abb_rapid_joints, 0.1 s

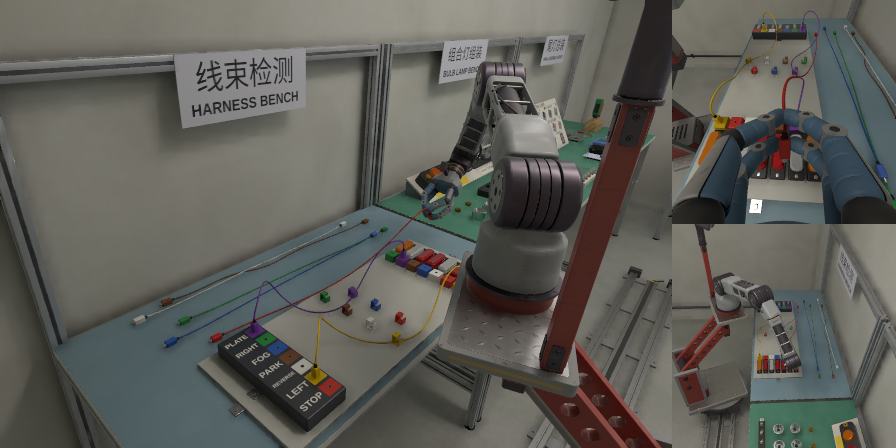R joints 75 68 71 26 92 -70, 415 -466 975, 24 79 -57, 96 -29 0, 0, tips 19 -4 146, 18 5 145, -18 12 146, -18 -11 146. Torso joints 566. Base. Camera 236 792 1527, 33 -84 -44, -93 -38 3
MoveAbsJ [75.1,67.5,70.8,25.8,92.3,-69.6], vmax, fine, tool0;
g_MoveTo 0.0;
Set_thumb [18.6,-4.4,146.2];
Set_index [18.4,4.7,145.4];
Set_middle [-18.4,11.6,145.8];
Set_ring [-18.4,-10.8,145.8];
Set_torso [566.2];
Set_base [0.0,0.0,0.0];

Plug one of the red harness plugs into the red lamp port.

MoveAbsJ [80.2,64.7,81.9,24.4,90.5,-74.5], vmax, fine, tool0;
g_MoveTo 0.1;
Set_thumb [18.5,37.6,108.7];
Set_index [18.4,-47.3,89.8];
Set_middle [-18.4,-42.4,93.8];
Set_ring [-18.4,42.2,93.8];
